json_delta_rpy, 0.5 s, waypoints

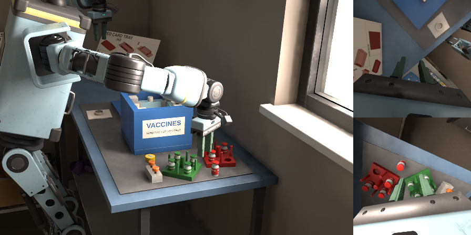R 461 -476 100, 0 0 -100, -82 -57 0, 37. L 295 372 319, 0 0 -100, -85 -52 0, 34. Base. Camera -97 -1655 715, 34 87 -36, 94 -35 3

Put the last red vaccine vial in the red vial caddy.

{"right": {"position": {"x": 39.2, "y": -4.8, "z": -13.5}, "rotation": {"roll": 0.2, "pitch": -0.2, "yaw": -19.6}, "grip": 0.38}, "left": {"position": {"x": 0.1, "y": -0.1, "z": 0.1}, "rotation": {"roll": 0.1, "pitch": 0.1, "yaw": 0.0}}, "base": {"forward": 0.0, "left": -0.1, "turn_left": 0.0}}
